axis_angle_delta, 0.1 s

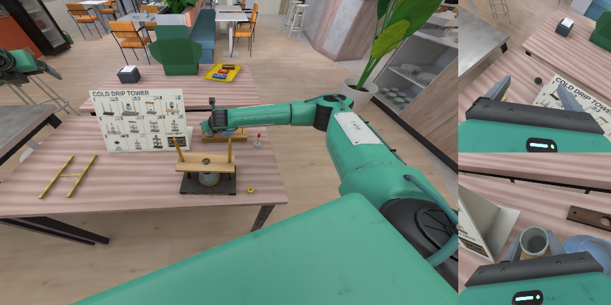R 739 -125 844, 71 13 -69, 19 -98 1, 50. L 836 417 1123, 72 12 -69, 16 -99 0, 101. Base. Camera 129 -24 1361, 61 -21 -77, -33 -94 0

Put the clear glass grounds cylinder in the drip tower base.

right position: 0.0 0.0 2.1; gripper: 4.1
left position: 0.0 0.0 0.0
